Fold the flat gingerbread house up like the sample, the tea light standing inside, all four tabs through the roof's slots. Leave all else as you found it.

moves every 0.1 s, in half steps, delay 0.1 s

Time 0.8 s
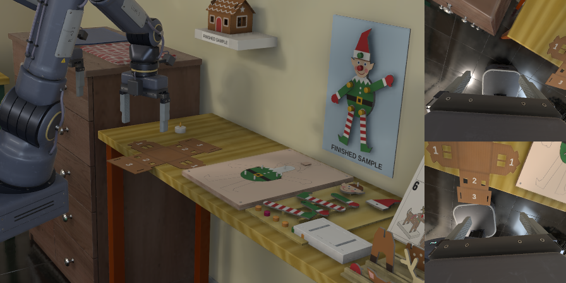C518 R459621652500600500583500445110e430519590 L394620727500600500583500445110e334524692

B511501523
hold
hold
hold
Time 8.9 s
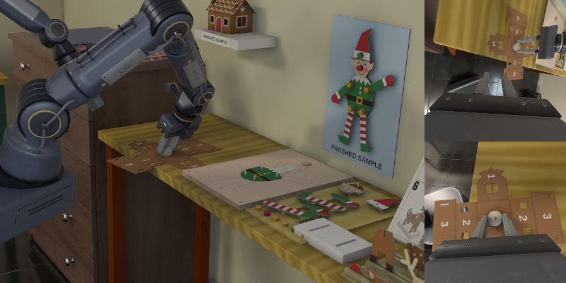C518 R470650689464585538573500568036e474547611 L422624702552584485556453432028e330528701

hold
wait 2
R489490508490500490540
R477482519477500478540
R462478534474500473540
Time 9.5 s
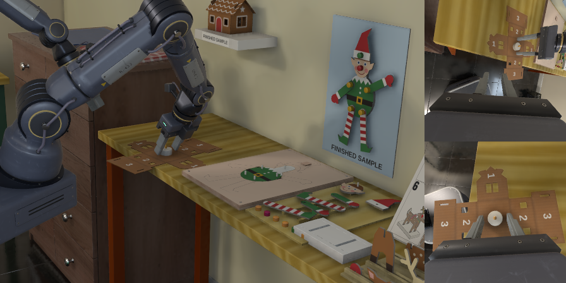C518 R469649690466587536573500568059e472546613 L423624702552584485556453432028e330528701

R454482544474500473528
R451492549472500473500
R449502549472500473500
R458518537473500475500
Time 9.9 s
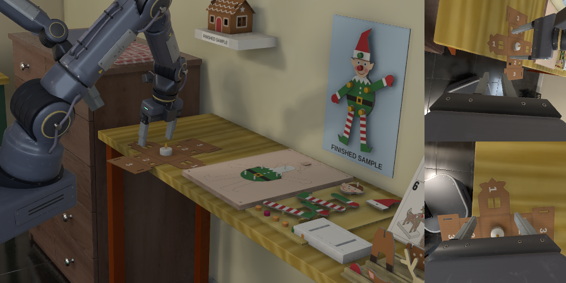C518 R459646700487598515573500569100e457537635 L422624702552584485556453432028e330528701

R472528524475500476500
R486530513485500485500
R493526504495500493500
R500514498
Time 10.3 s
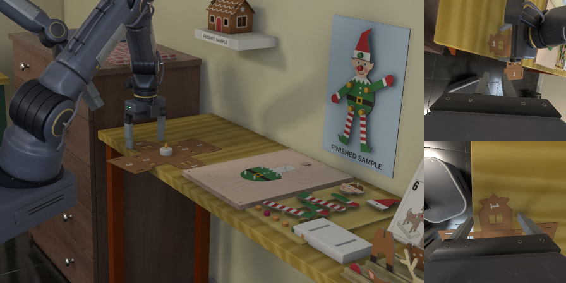C518 R454651705500600500573500569101e451539647 L422624702552584485556453432028e330528701

hold
hold
R498502498500500500476
R498500498
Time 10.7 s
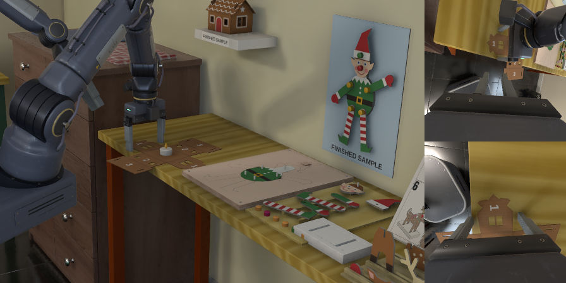C518 R454653705500600500573500569101e451540648 L422624702552584485556453432028e330528701

hold
hold
hold
hold
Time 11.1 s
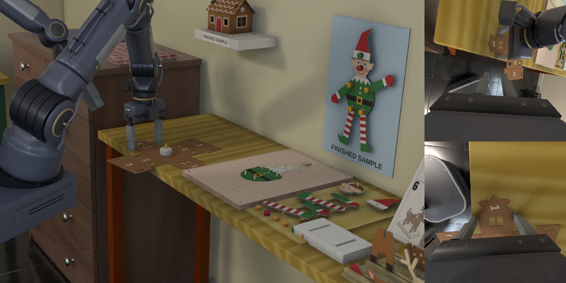C518 R454653705500600500573500569080e451540648 L422624702552584485556453432028e330528701

hold
R500500498502500500497
hold
hold
R500490502512502510496 L500500500497502496500
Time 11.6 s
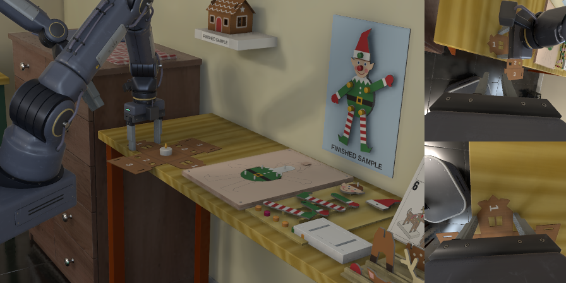C518 R454653705500600500573500569080e451540647 L422624702552584485556453432028e330528701

R501482506525502522508 L502500500495502495500
R502480510530502527500 L507500503493500493500
R501482514530504529500 L513502505493500493500
R498484519530504529500 L519508513493500493500
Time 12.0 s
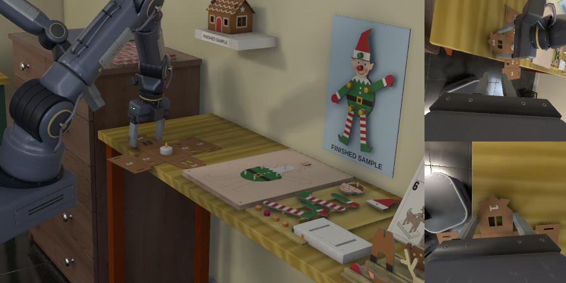C518 R454649707483597519574500567080e460541637 L424625703556581480553447434028e329530705

R498486523530502527500 L524510516493500495500
R501486524529502525500 L529512521493500495500
R501488524532504526500 L536516527493500493500
R500488520532504526500 L545520532493500493500
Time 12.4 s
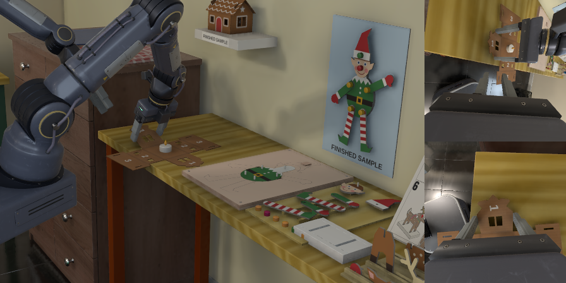C518 R454647711468587537575500566080e468545630 L429627707558578477551443436028e332534710

R502488518532504526500 L552522536495500493500
R502488512532504526500 L558526544495500493500
R503490505529502523500 L562530545493500493500
R500494502519502515500 L556536524
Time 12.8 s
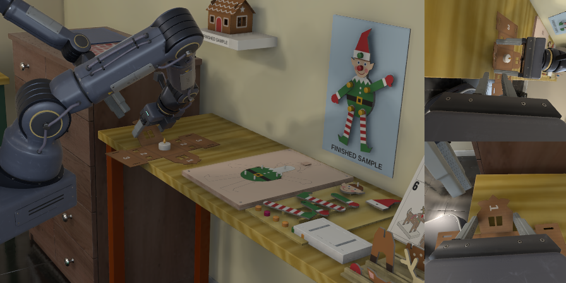C518 R455645714455570556577500563080e479557619 L441632715562574473549437439028e339545719

R498498502 L542538498
L530534486
R496500501 L522526487
L511514492
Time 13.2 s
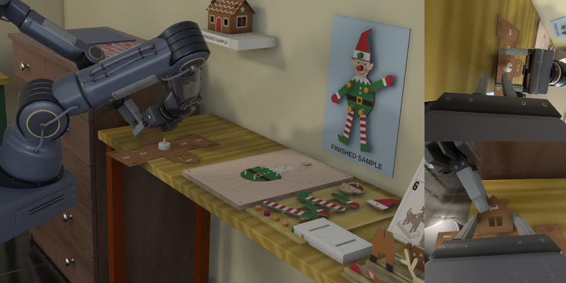C518 R455644715452564560578499563080e483563614 L450640716562573471548436440028e348554723

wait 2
L498498500
L498498500500500500472
L498498498
L500498498
hold
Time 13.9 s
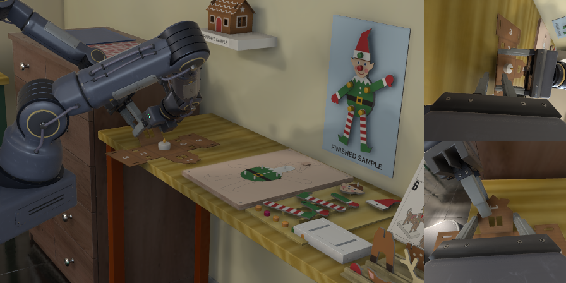C518 R455645715452564560578500563080e483563614 L451641715562573471548436440028e350555723

hold
hold
hold
hold
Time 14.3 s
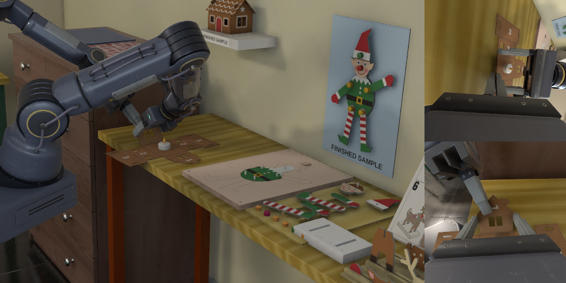C518 R455644715452564560578500563080e483564614 L451641715562573471548435440002e350555723

hold
L498500500502500500500
hold
hold
R498500498500500500515
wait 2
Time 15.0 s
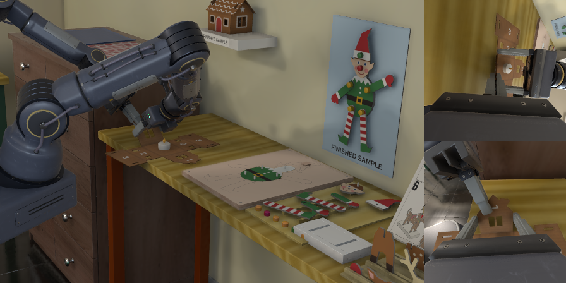C518 R455644715452564560578500563080e483563614 L451641715563572471548435441002e350556723

R498498500
hold
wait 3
R520480488494500501492
R543462479489500504500
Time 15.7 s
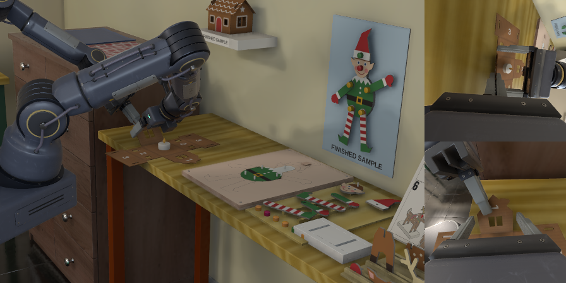C518 R455645715452564560578500563095e483564614 L451641715563572471547435441002e349556723

R567456478487498505500
R582462483485498507500
R595474493485498505500 L496500499504500497500
R598486503485500505492 L495498497507500495500
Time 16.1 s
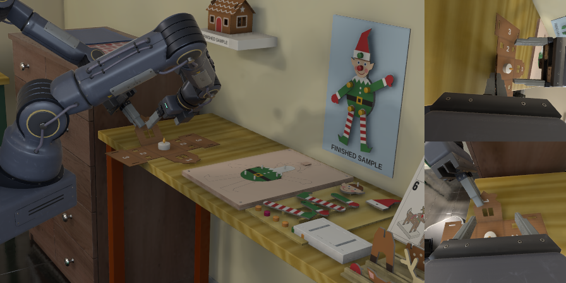C518 R468637711449568553577508563087e481559613 L451641715563572471547435440002e350556723

R594504512487500505500 L495498497507500495500
R591520518487500505492 L495498497507500495500
R573534520487500505500 L493498497507500495500
R553542518487500505500 L493498497507500495500
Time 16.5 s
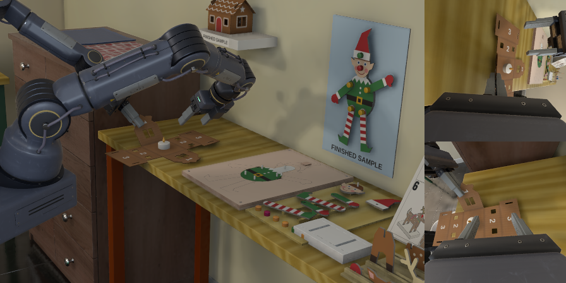C518 R489637713446571546576518562071e484568623 L451641714566571474545435438002e347555724

R519544504
R493534493496500501500
R480492484
R478444482
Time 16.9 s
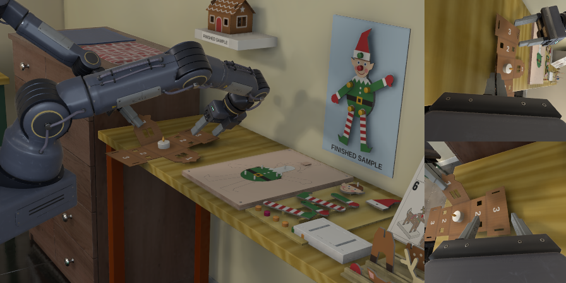C518 R495646714444572541575524561071e485577630 L450641714568569476543436437002e346555724

R469420476502500498500
R457420470
R445428460502498500500
R437440451502498498500
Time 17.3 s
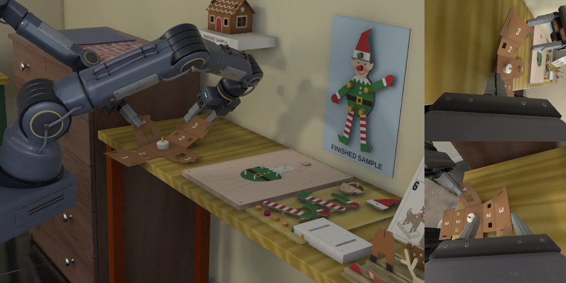C518 R488630709445573541576523561071e481560619 L450641714567570475543436436002e346555724

R434460446504500497500
R433474448505500495500
R432492446505500495500
R432508446505498493500
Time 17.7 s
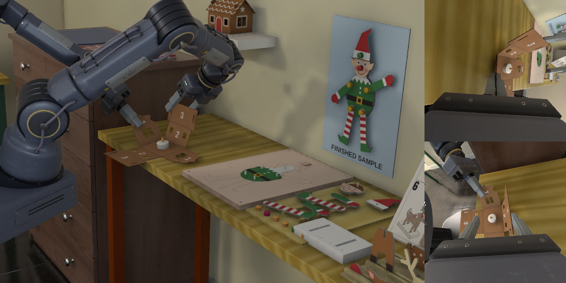C518 R476623699447573543577519561071e475549609 L450641714567570475543436436002e346555724

R437526449506498491500
R442538455508500490500
R456552464508500490500
R469562476508500490500
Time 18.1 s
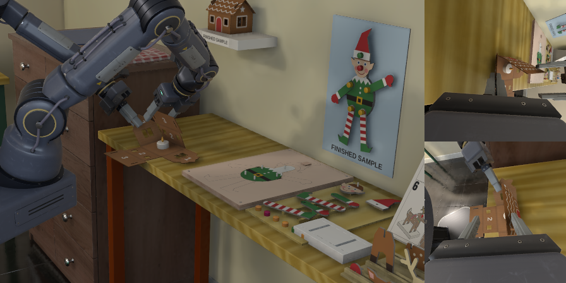C518 R463628689452574547577511562071e469542599 L450641714567570475543436436002e346555724

R486560491508500490500
R498552498508498490500
R505532503505498493500
R505510503
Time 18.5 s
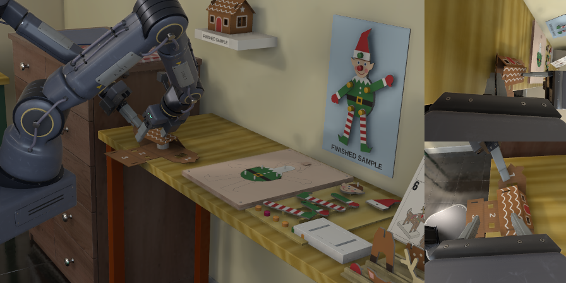C518 R459640686457574552578501563071e472546597 L450641714567570475543436437002e346555724

R502474502
R509446504498500498500 L500500500504500497500
R531446514492492491500
R553466522487484484500 L498500498
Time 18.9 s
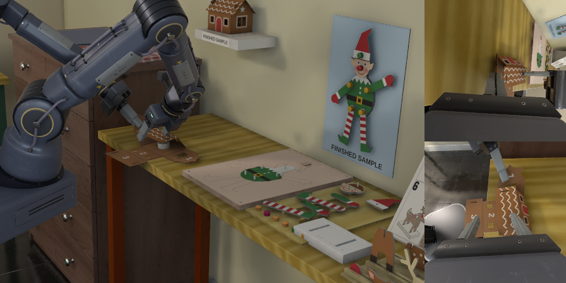C518 R461637686458575552577499563071e470544597 L450641714568569476543436437002e346555724

R571482520484480479500
R578490511484478479500
R580498500484478479500 L498500498502500500500
R580508490485478478500 L497498496504500497500
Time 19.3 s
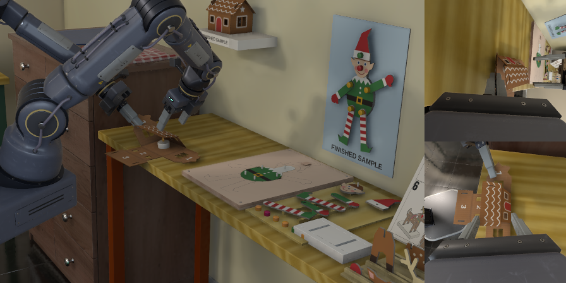C518 R475632690463585538568497573071e470543605 L450641714568569476543435437002e346556725

R576520483485480478500 L495498497505500497500
R571532478484480479500 L495498497505500497500
R562544473484480479500
R552552475485478478500
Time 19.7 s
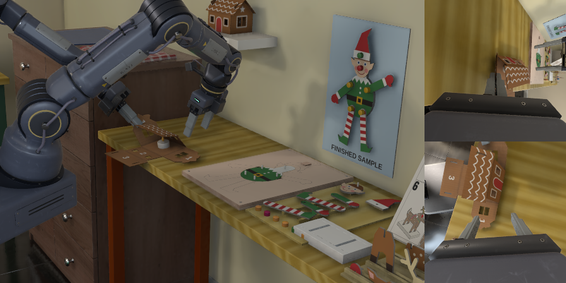C518 R492636687471593522555497584071e474548612 L450640714570568478541436435002e345555725

R535556483485478476500
R515552493485480478500
R500542500491488485500
R494532501
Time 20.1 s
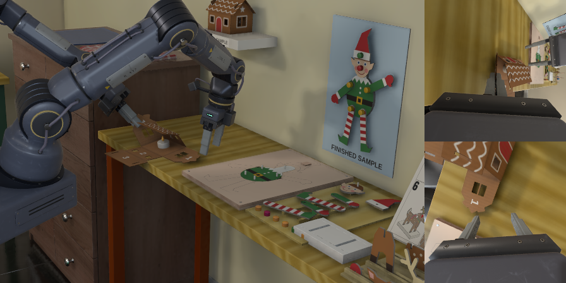C518 R500649684485599507539500592071e476553619 L450640714570568478541436435002e344555725

R494518501
R496504501
hold
hold
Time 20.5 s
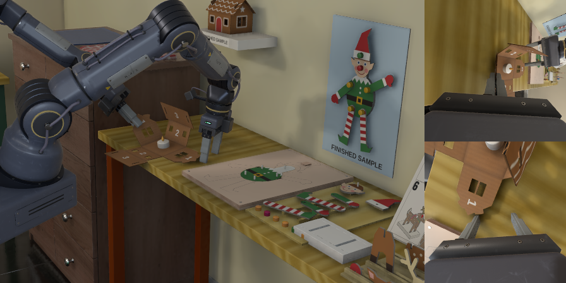C518 R499652684486599506539500592071e477554620 L450640714570568478541436435002e345555725

R491492504511496496500
R484484509523490493500
R485478507521492502500 L502498498505500505500
R491476504511496514500 L503496495511500512500
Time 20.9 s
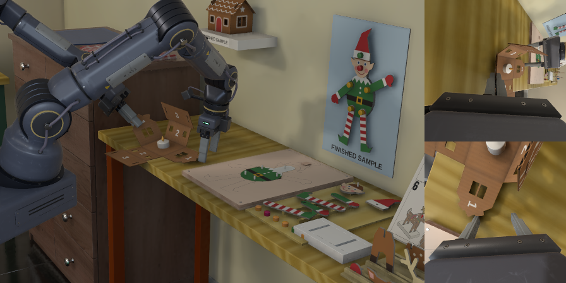C518 R498650685488598515535490593071e476551615 L450640714570568478541436435002e345554724

R491476506504498522500 L507496493513498516500
R491476506502498522500 L507496493511498516500
R489478508503500524500 L507496495511500516500
R488480511503500524500 L507498495511500516500
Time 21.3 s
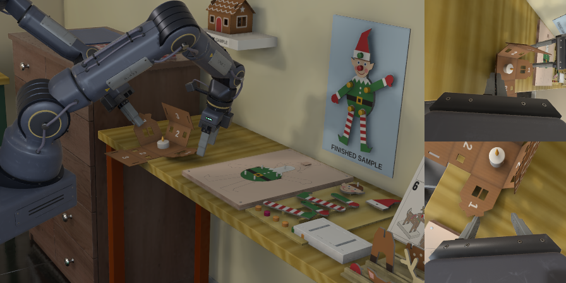C518 R497646686476595518534491594071e478554614 L451639713563576484549446431002e352547715

R486480513503500524500 L507498495511500516500
R487482515503500524500 L507498495511500516500
R485484517503500524500 L509498492511500516500
R485486517502500522500 L509498492511500516500
